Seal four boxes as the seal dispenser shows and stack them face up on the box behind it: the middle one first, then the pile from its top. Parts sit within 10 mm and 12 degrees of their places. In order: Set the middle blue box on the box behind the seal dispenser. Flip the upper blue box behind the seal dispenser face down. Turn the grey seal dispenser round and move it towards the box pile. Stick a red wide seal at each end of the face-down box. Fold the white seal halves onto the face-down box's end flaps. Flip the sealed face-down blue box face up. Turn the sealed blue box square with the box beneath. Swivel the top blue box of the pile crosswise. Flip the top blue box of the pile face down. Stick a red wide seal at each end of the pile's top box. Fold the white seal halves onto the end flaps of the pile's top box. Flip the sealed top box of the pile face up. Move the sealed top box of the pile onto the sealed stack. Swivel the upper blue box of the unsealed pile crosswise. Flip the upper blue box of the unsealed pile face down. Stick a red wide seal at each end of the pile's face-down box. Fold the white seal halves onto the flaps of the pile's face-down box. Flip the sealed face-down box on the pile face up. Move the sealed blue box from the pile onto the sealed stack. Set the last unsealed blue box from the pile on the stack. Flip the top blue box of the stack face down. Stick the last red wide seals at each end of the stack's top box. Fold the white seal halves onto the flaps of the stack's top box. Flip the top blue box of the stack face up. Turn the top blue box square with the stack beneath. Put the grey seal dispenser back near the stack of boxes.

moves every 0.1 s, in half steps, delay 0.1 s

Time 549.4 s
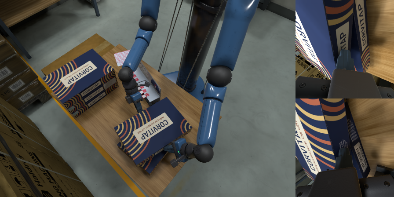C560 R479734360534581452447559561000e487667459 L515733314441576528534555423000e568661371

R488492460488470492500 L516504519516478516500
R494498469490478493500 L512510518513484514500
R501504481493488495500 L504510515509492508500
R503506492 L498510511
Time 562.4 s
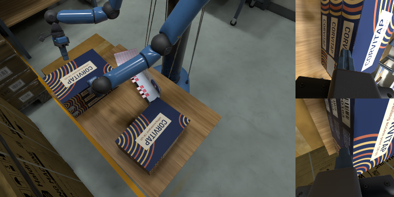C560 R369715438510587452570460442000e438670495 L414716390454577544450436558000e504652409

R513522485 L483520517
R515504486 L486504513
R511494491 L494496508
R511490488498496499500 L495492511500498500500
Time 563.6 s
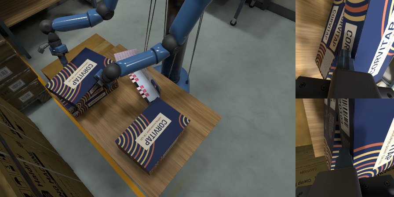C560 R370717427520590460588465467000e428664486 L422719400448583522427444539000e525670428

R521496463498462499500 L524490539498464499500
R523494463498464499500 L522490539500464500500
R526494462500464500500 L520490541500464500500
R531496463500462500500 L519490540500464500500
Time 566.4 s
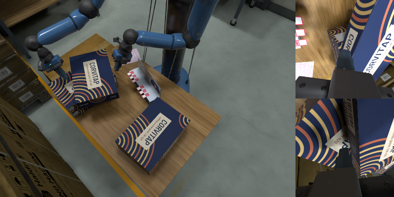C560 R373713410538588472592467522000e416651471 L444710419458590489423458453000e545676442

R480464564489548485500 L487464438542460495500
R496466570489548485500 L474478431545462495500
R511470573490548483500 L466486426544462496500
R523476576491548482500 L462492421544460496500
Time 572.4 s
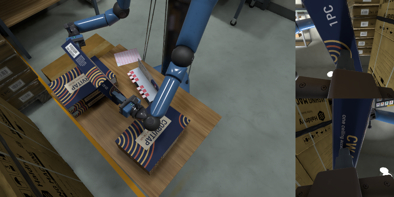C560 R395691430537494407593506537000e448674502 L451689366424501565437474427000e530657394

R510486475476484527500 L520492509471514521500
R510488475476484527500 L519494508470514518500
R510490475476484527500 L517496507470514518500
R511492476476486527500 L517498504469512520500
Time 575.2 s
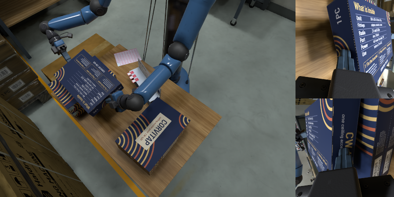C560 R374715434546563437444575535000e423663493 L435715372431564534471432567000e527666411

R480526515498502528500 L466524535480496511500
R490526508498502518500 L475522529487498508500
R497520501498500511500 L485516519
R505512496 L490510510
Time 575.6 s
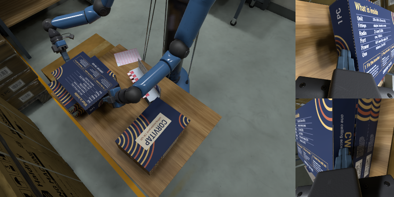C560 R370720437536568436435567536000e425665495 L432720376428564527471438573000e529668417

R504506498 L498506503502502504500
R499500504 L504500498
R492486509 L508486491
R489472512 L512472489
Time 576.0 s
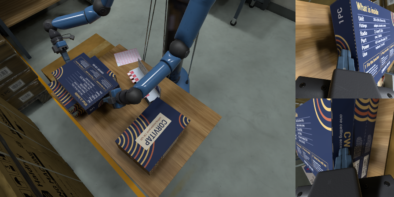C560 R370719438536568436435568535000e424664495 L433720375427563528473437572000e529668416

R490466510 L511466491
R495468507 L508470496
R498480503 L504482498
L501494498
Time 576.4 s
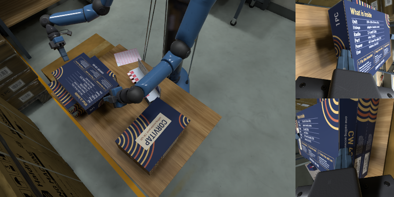C560 R368713439536568436435568535000e424664496 L435714373427563528473437572000e530668416

hold
hold
R508484496500498500536 L510498500497506498536
R518466491501494503500 L523500499495514494500
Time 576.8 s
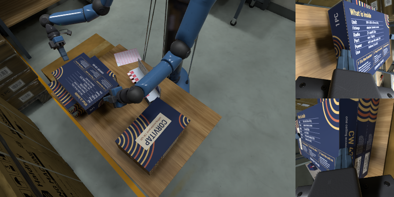C560 R369712439537567436435568535000e424665496 L435714373428564528474437573000e530668416

R542450481500484507500 L540504501490524490500
R565440472498478511500 L557512505486534488500
R585444464498474513500 L560516512485540487500
R599458459498472513500 L558520518485542487500
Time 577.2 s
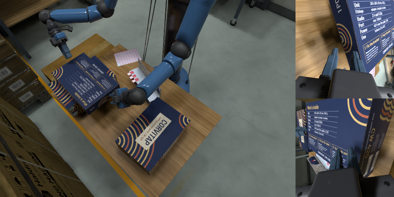C560 R382701433540570442426562524029e433668494 L446716374442572537488447584036e531668414

R609476458498474513500 L553522522486542485500
R613492463501474513500 L546522525486540485500
R615502470502472511500 L542522527486540485500
R619508475503472509500 L540524527486542485500
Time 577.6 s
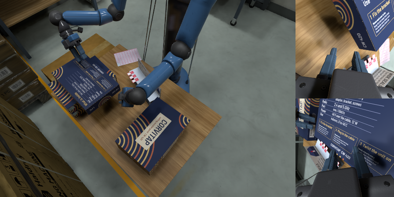C560 R406698425544575451416554508036e447673494 L457721380463582544510456589036e530668415

R619516482505472511500 L538524526487542486500
R619522490508470510500 L538524526487542486500
R616530497510468510500 L540526527487544486500
R611540501512466511500 L538526526489546485500
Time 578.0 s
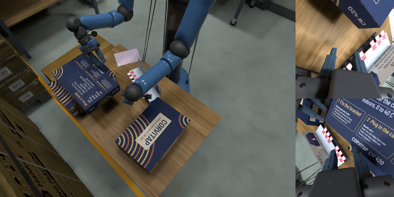C560 R432703422547582466412547492036e459675498 L466727385486589544535463586036e529668417

R606554505516462511500 L539528524490546483500
R596566508519460511500 L539528524490548483500
R585580507519460511500 L540528523489550485500
R574590505521460512500 L540528520490552483500
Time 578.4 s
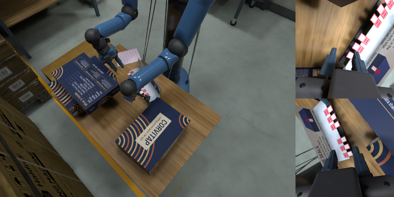C560 R454717423545589492414542472036e464676499 L474733391512592536560464571036e528669421

R562594499524460511500 L538526519491550484500
R547588496522462510500 L535522517493546485500
R531568494514472507500 L525518513494534488500
R517544497508484506500 L514512507496522492500
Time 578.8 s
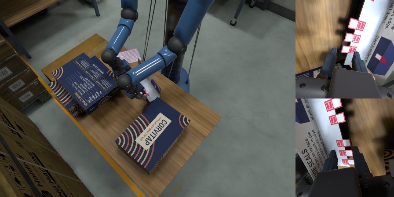C560 R465737423537591519421541455036e463675490 L482739394534591522577460549036e527670425

R508520498505492503500 L508504503498510496500
hold
hold
hold
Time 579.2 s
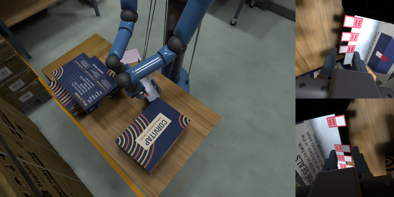C560 R466739423535591521421541453036e463674487 L483739394535591521578459547036e527670425

R505514503502502494500 L505514503502502497500
R512528508505502489500 L510526507506502492500
R510530510507500490500 L512528508508500488500
R510524507507500490500 L510526507507500490500
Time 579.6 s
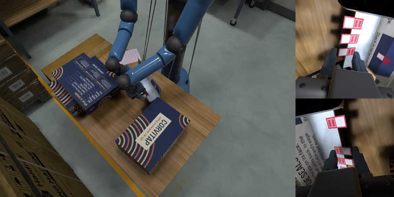C560 R468744424540588524424547455036e462674486 L484744396540588524576453545036e525669424

R508514503503500492500 L507516505503500495500
R505504503 L505504503
R508488506 L508488506
R512476508 L513476506
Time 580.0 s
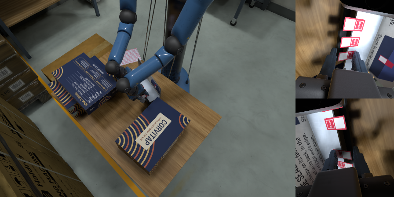C560 R470744425543587525425550456036e462674485 L486744397542587525575451544036e524669424

R503486502 L503486502
R495502497 L495502497
R492506494 L493506495
L497504498
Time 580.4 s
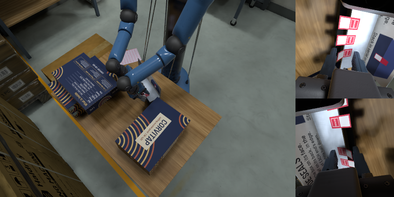C560 R469744425543587525425550456036e462674485 L486744396542587525575451544036e525669424

hold
hold
hold
hold
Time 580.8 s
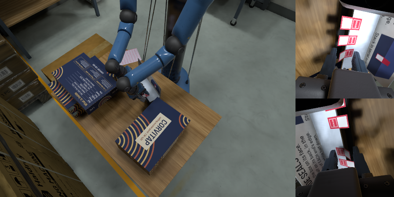C560 R469744425543587525425550456036e462673485 L486744396542587525575451544036e524669424

R500500500500500500464 L500500500500500500464
hold
hold
hold
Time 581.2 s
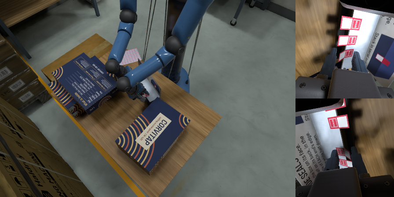C560 R469744425543587525425550456015e462674485 L486744396542587525575451544036e524669424

hold
hold
hold
hold
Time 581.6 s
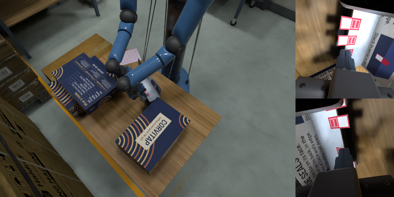C560 R469744425543587525425550456000e462673485 L486744397542587525575451544000e525669424

R500496500 L498496499
R500490500 L497490498498498499500
R497472501497506501500 L488480492496492499500
R494450501494512501500 L477466484493482503500
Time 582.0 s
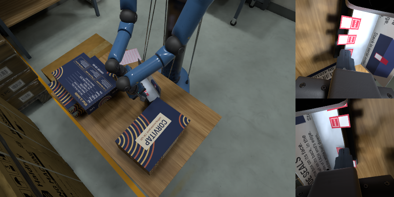C560 R468739425544587522424549458000e463674487 L484741395541587525573452548000e524668423

R490432500490520500500 L464458478489472505500
R482420498487528501500 L453456470485462504500
R471418492484532501500 L448456466484454506500
R460422487486534500500 L448456469484452506500
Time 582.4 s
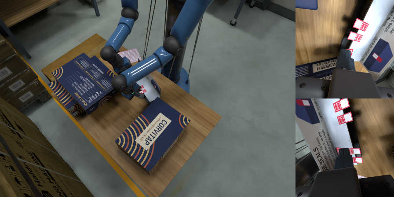C560 R465724424545589506417545468000e464676496 L475732389531591526559460570000e521666420

R450428480487536501500 L450458473485452504500
R438436477489536502500 L453458473486452503500
R427442476490538500500 L454456475488452504500
R418448478492538502500 L455458477489452505500
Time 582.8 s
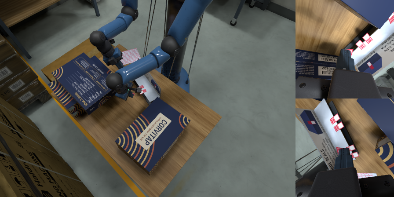C560 R449708419543589483410542491000e462676497 L463721383517595525526471592000e518663416

R409458481495538504500 L454458478491452503500
R401470485499538504500 L456460479492452502500
R395480491502536504500 L458460480493454503500
R390488497505534503500 L461464483493458503500
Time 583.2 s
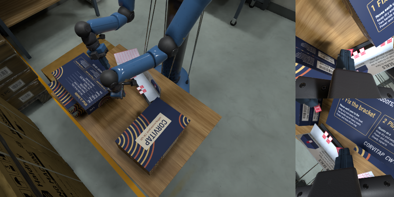C560 R430702416535590473409540514000e456674492 L455714379508597524496476597000e514660413

R389494506507532505500 L463468484495460504500
R389498513508530506500 L463472487495460504500
R390500522511530505500 L462474488495460504500
R393502528514530505500 L460480492497462505500
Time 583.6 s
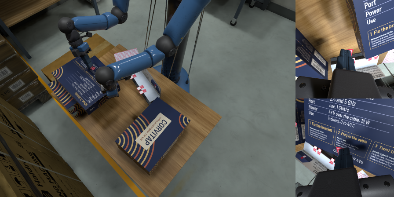C560 R405701419526592471414536537000e446671487 L446707376498598521467480592000e511658411

R396506535515528503500 L459486496499462504500
R397508543517526504500 L458492498499462504500
R404512551517526504500 L458498500498464503500
R412514554517524504500 L459502503498466503500
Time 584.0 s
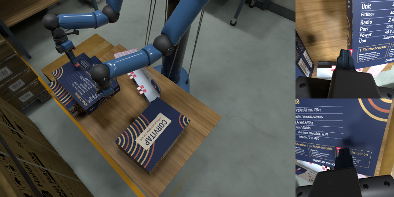C560 R382703428519596478424528558000e435667485 L437706375490598518443479579000e508656410

R428512548515520503500 L466502503498472503500
R450508534511514502500 L476504503499480504500
R475506519506508502500 L487502501501488503500
L497500501499496502500
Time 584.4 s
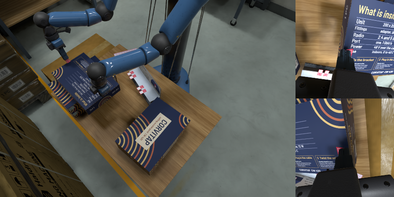C560 R371706436515597483431523569000e429665485 L431706376485598515431478569000e506655411

R500500500
hold
L500500500
R502504501 L500506500
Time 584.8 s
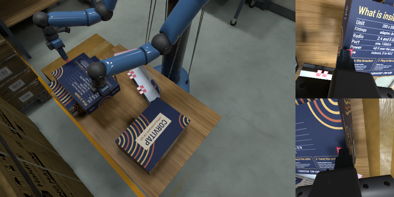C560 R370706436515598484431522569000e429665485 L431706376484598515431478569000e507655411

R502514501 L500514500
R501522498 L503520499
R501522498 L503522499
R502520501 L501518498
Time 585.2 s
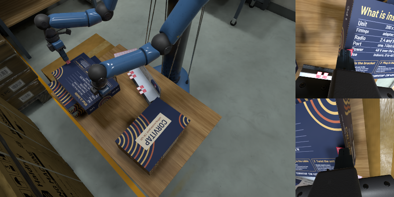C560 R371710436515598484431522569000e430665485 L431711376484598515431478569000e507655411

R500514500 L500514500
R500508500 L500508500
hold
hold
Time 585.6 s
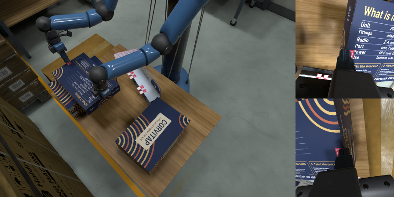C560 R371712436515598484431522569000e430665485 L431712375484598515431478569000e507655411

hold
hold
R500500500500500500516 L500500500501500498516
hold
L500500500500500500500
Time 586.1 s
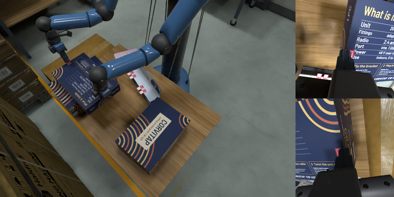C560 R371712436515598484431522569000e430665485 L431712375485598515431479569000e506655411

hold
hold
hold
R500500500 L502500501
R503508499501500498500 L499508502
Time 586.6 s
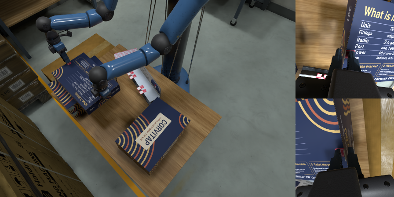C560 R371712436515598484431522569016e430665485 L431712375485598515431479569016e507655411

R503516499 L498514503502498501500
R501512498 L498510503
R500504500 L500504500502500501500
R496498502495500494500 L504498498507500505500
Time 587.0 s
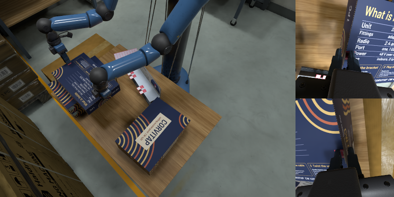C560 R371714436515597484431522569016e430665485 L431714376484597516431478568016e507655411

R492492509489500488500 L508492491512500511500
R482494519484500481500 L517492483516500516500
R477502523480498479500 L523502477520500521500
R485522514478500480500 L517526485523500523500
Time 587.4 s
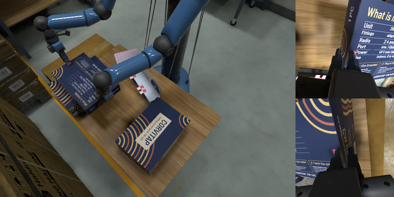C560 R368713438526593475434536566016e424663487 L434713373475594525433465566016e512657408

R499540502478500480500 L504542498521500522500
R509532494484500484500 L493532507516500516500
R510512490491500492500 L488512511509500508500
R507502493 L492502509502500504500
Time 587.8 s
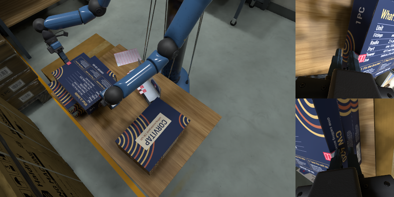C560 R368719438538585463440553559016e420661489 L434720373463585538439447559016e513656405

R503500499498500499500 L499498502501500503500
R494498508 L509496494
R485494514 L516494487499500502500
R486494513496500502500 L512494489494500508500
